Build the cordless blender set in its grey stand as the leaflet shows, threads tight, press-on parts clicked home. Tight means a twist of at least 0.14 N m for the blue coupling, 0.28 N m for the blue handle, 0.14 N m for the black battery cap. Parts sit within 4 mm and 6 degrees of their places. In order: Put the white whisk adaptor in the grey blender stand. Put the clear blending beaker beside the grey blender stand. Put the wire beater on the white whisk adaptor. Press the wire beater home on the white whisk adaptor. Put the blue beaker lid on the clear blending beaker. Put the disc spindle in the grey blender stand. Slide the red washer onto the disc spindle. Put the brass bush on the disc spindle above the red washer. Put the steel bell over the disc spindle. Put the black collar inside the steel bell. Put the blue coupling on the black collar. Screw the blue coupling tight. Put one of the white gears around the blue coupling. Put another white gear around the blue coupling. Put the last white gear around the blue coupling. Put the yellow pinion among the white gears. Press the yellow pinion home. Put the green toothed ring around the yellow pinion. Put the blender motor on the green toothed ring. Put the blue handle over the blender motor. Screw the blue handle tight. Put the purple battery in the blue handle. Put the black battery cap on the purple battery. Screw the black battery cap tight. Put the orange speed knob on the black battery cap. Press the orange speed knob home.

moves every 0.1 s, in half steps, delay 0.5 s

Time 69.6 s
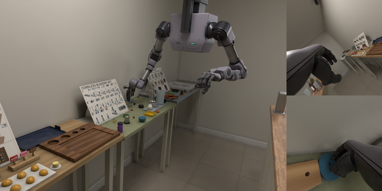C514 R472643757500600500472500596015t515533624i522563625m505562625r489540561l473538556e530533747 L584559538456574449563566542040t515481624i523426625m505425625r487425622l466425609e674546632

R512428482500480500500r500501498l500501498
R530428453500470500500
R546440428498466500500
R555456416498464500500t506537481r500501500l500501499
R556468408498462500500
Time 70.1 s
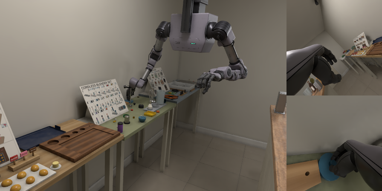C514 R472641756500600501470499595015t514533624i522563625m505562625r488541558l473538553e530532749 L584559538456574449563566542040t515481624i523426625m505425625r487425622l466425609e674546632

R559478406500464500500
R560482402500462500500
R560482402498462500500
R559482404498464500500
R559482406498464500500
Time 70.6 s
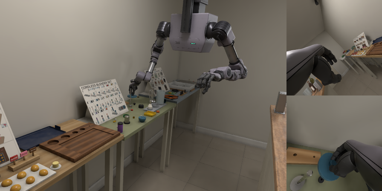C514 R483624739500600500442500581015t515533624i522563625m505562625r488543556l472540551e539518758 L584559538456574449563566542040t515481624i523426625m505425625r487425622l466425609e674546632

R552482401498464500500
R537480395498464500500
R515478393498462500500
R494478392498462500500
R475480395498464500500
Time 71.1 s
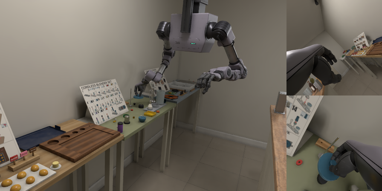C514 R497619716500600500420500560015t515533624i522563625m505562625r488543556l472540551e561524751 L584559538456574449563566542040t515481624i523426625m505425625r487425622l466425609e674546632

R461480396498464500500
R452480400498464500500
R447480401500464502500
R447480401500464502500
R449480403498464500500
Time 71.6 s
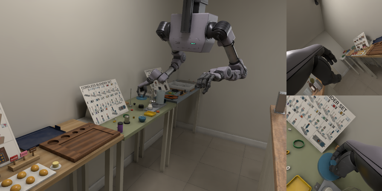C514 R502613685500600500404500527015t515533624i522563625m505562625r488543556l472540551e583535728 L584559538456574449563566542040t515481624i523426625m505425625r487425622l466425609e674546632

R449480403498464500500
R447478403500462500500
R452480408500466500500
R456482419500470500500
R469488442500478500500
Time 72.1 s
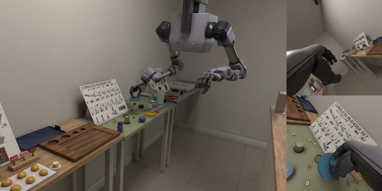C514 R489608661500600500400500497015t515533624i522563625m505562625r488543556l472540551e578547715 L584559538456574449563566542040t515481624i523426625m505425625r487425622l466425609e674546632

R485494472
hold
R502500500498500500500
hold
hold
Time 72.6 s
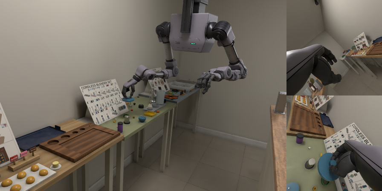C514 R476603636500600500406500466015t515533624i522563625m505562625r488543556l472540551e561560697 L584559538456574449562566542040t515481624i523426625m505425625r487425622l466425609e674546632

B500501498
B502504491
B504509482
B507514472
R500500498 B510518463
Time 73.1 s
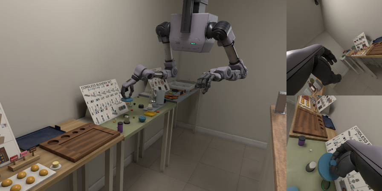C514 R476603635500600499406500465015t515533624i522563625m505562625r488543556l472540551e561560696 L584559538456574449563566542040t515481624i523426625m505425625r487425622l466425609e674546632

B512522454
B515525446
B517529439
Rt507536482i498478491l500501500 B518531433
B520534427
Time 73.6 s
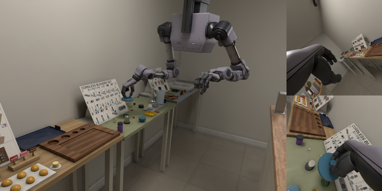C514 R477603638500600499404500471015t515533624i522563625m505562625r488543556l472540551e564560695 L579559535453574452565566538040t515481624i523426625m505425625r487425622l466425609e675546625

R500500500502500500500 B521535424
B522537422
B523538419
B524539417
B524539416
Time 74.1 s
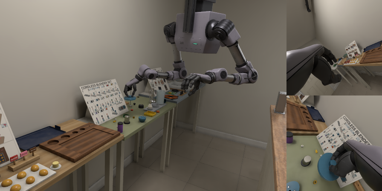C514 R481603647500600499400500492015t516533624i522563625m505562625r488543556l472540551e578560683 L558559523444574463572566523040t515481624i523426625m505425625r487425622l466425609e671546592

Rt504537482 B523537419
B522536421
B520535425
B519533430
R500500500 B517530437
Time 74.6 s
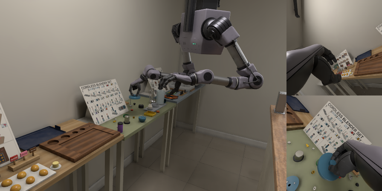C514 R490603656500600499402500522015t517533624i522563625m505561625r488543556l472541551e593560663 L527559515436574481576566501040t515481624i523426625m505425625r487425622l466425609e656546548

B516527443
B514523450
B511520458
Rt503536482 B508515468
B506511477
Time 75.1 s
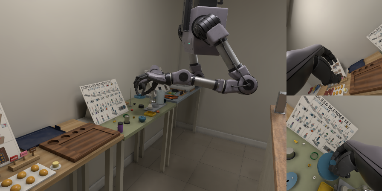C514 R500603662500600500412500548015t516533624i522563625m505562625r488543556l472541551e601560640 L497559516433574500573565480040t515481624i523426625m505425625r487425622l466425609e629546512

B503506487
hold
hold
hold
hold
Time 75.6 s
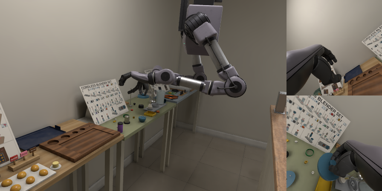C514 R506603664500600500421500561015t516533624i522563625m505562625r488543556l472541551e603560625 L480559521434574510569566469040t515481624i523426625m505425625r487425622l466425609e608546494

hold
hold
R494500529500510500500
R487500563500518500500
R483498590500526500500
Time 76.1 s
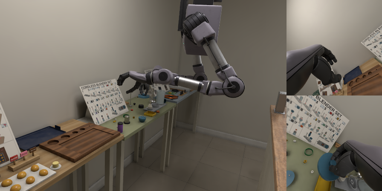C514 R507603665500600500422500562015t515533624i522563625m505562625r488543556l472541551e603560623 L479559522434574512568566468040t515481624i523426625m505425625r487425622l466425609e606546492

R481498598500530500500
R481500600502530500500
R480500604502530500500
R480498602500530500500
R481498600500532500500
R489500602502532500500
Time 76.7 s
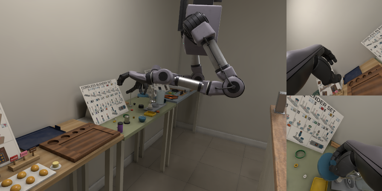C514 R505603676500600500430500571015t515533624i522563625m505562625r488543556l472541551e600561636 L479559522434574512568566468040t515481624i523426625m505425625r487425622l466425609e605546492

R503500603502532498500
R529500596502532498500
R552498585502530500500
R572500573502530500500
R584500565502532500500
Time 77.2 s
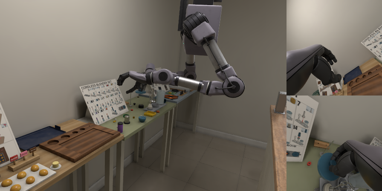C514 R500603703499600499452500588015t515533624i522563625m505562625r488543556l472541551e592559662 L479559522434574512568566468040t515481624i523426625m505425625r487425622l466425609e605546492

R591500554500532500500
R592500548500530500500
R594500549500530500500
R592500546500530500500
R587500545500530498500
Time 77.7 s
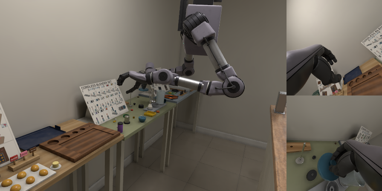C514 R509603727499600500480500598015t515533624i522563625m505562625r488543556l472541551e594550680 L479559522434574512568566468040t515481624i523426625m505425625r487425622l466425609e605546492

R579504541500528498500
R563510532500522500500
R544514522500514500500
R520510510
R505504503
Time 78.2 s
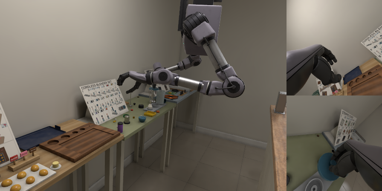C514 R533603741499600501508499600015t515533624i522563625m505562625r488543556l472541551e609529697 L479559522434574512568566468040t515481624i523426625m505425625r487425622l466425609e605546492

R500500500
hold
hold
R502502500
R502506500
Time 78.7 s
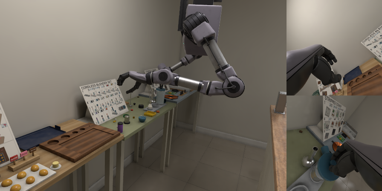C514 R548606748499600501525499597015t515533624i522563625m505562625r488543556l472541551e612518703 L479559522434574512568566468040t515481624i523426625m505425625r487425622l466425609e605546492

R502508498
R500508498
R498506500
R498504502
R500504500
R502504500
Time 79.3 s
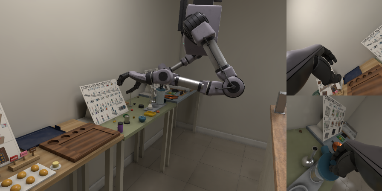C514 R548606748499600501525499597015t515533624i522563625m505562625r488543556l472541551e612519703 L479559522434574512568566468040t515481624i523426625m505425625r487425622l466425609e605546492

R502504500
R500504500
R498504500
R498506500
R500504500
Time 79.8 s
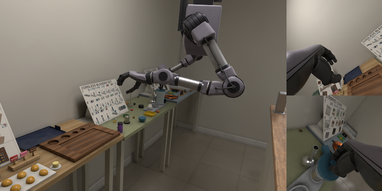C514 R548608748499600501525499597015t515533624i522563625m505562625r488543556l472541551e612521701 L479559522434574512568566468040t515481624i523426625m505425625r487425622l466425609e605546492

hold
hold
hold
R500504498
R500506498
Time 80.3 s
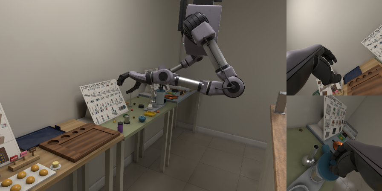C514 R548609748500600501525499597015t515533624i522563625m505562625r488543556l472541551e612524700 L479559522434574512568566468040t515481624i523426625m505425625r487425622l466425609e605546492

R500508498
R501510496
R501512494
R503516495
R503516495
Rt505538481i498480492m500481490
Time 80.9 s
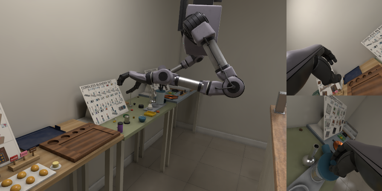C514 R548610748499600501525499597015t515532624i522563625m505562625r488543556l472541551e612525699 L479559522434574512568566468040t515481624i523426625m505425625r487425622l466425609e605546492

hold
hold
R502506498t502520493i499490497m500490496
R502498500t500499500i500499500m500499500
Ri500501500m500501500
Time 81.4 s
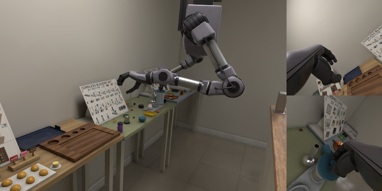C514 R548610748500600502524498597015t515533624i522563625m505562625r488543556l472541551e612526698 L479559522434574512568566468040t515481624i523426625m505425625r487425622l466425609e605546492

R500498500
Rt500501500i500501500m500501500
Rt500500499i500501500m500501500
Rt500496500i500504500m500505500
Rt500493500i501507500m500508500r500498504l500498504
Ri500505500m500505500r500497506l500499504
Rt500497500i500501500m500501500r500498507l500499504
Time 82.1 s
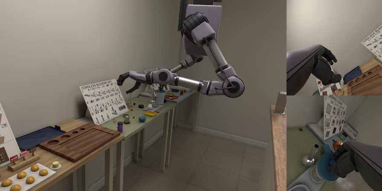C514 R548610748499600501525499597020t515530624i522565625m505564625r488543556l472541551e612525699 L479559522434574512568566468040t515481624i523426625m505425625r487425622l466425609e605546492

R496498501r500499505l500499504
R469486502499502504500t500501500r500500504l500499504
R437476499500504508500l500499503
R415484498502504511500l500499502
R407500497501504513500
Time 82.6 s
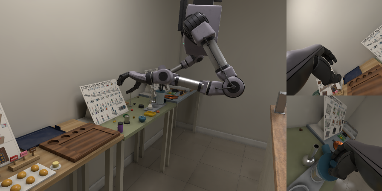C514 R548610748499600501525499597032t515524624i523571625m505571625r488541560l473539554e612524699 L479559522434574512568566468040t515481624i523426625m505425625r487425622l466425609e605546492

R405510494501504515500
R409512493501504515500
R422512483501504513500
R442510475502504509500
R453510472502504509500
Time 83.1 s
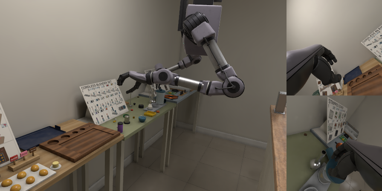C514 R537606748495600502527500596031t515524624i523570625m505570625r489540566l473538559e606530697 L479559522434574511568566468040t515481624i523426625m505425625r487425622l466425609e606546492

R456508474502504509500
R472504486
R489502494
R500500500
hold
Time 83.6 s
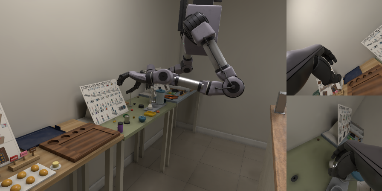C514 R513609744483599502531503595031t515524624i523570625m505570625r489540566l473537559e587548683 L479559522434574511568566468040t515481624i523426625m505425625r487425622l466425609e606546492

hold
Rt500496501i500505501m500496498
Rt500485502i501516502m500483486
Rt500473501i502526501m500477470
Rt500470498i502526498m500482461
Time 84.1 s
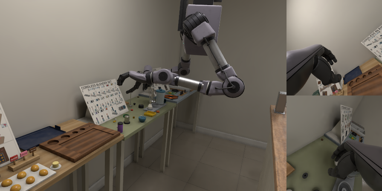C514 R508610741480598504532503595031t515524624i523570625m505570625r489540566l473537559e584551681 L479559522434574512568566468040t515481624i523426625m505425625r487425622l466425609e605546492

Rt501479497i502518497m500492467
Rm500498485
Rm500498493
Rm500500496
R497502495500500502500t500501500i500496501m500500497
